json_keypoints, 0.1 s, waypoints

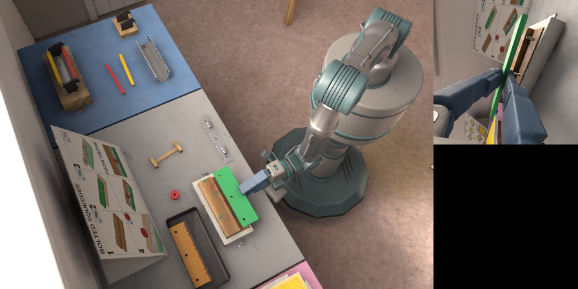R 522 374 918, 93 35 -8, -8 -2 -100, 7. Base. Camera 665 822 2111, -7 -46 -88, -99 12 1
{"arm": {"points": [410.3, 332.2, 928.0, 523.3, 374.7, 931.8, 521.1, 374.1, 904.7]}, "base": [0.0, 0.0, 0.000]}

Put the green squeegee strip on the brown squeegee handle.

{"arm": {"points": [411.2, 332.4, 928.3, 523.9, 374.7, 928.3, 522.3, 374.1, 908.0]}, "base": [-0.6, -0.6, 0.000]}
